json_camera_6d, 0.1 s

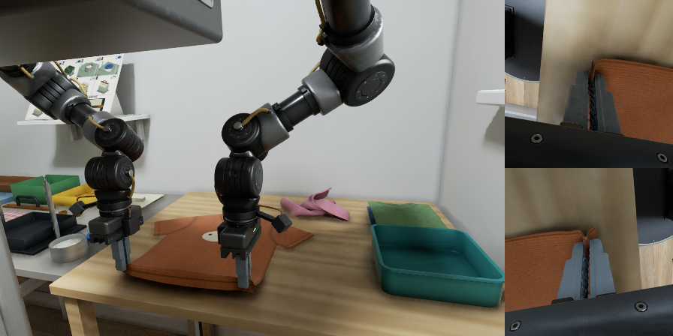R -16 220 571, 4 98 20, -28 21 -94, 4. L -290 214 650, 4 98 20, 28 -20 94, 4. Base. Camera 388, -5 -97 -24
{"right": {"position": [-0.016, 0.220, 0.571], "rotation": [0.961, 0.021, -0.277, -0.275, 0.207, -0.939], "gripper": 0.004}, "left": {"position": [-0.290, 0.214, 0.650], "rotation": [-0.960, -0.021, 0.279, 0.278, -0.204, 0.939], "gripper": 0.004}, "base": [0.000, 0.000, 0.000]}

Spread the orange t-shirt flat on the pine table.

{"right": {"position": [-0.017, 0.204, 0.569], "rotation": [0.961, 0.024, -0.276, -0.276, 0.188, -0.943], "gripper": 0.006}, "left": {"position": [-0.291, 0.199, 0.648], "rotation": [-0.960, -0.018, 0.280, 0.279, -0.180, 0.943], "gripper": 0.006}, "base": [0.000, 0.000, 0.000]}
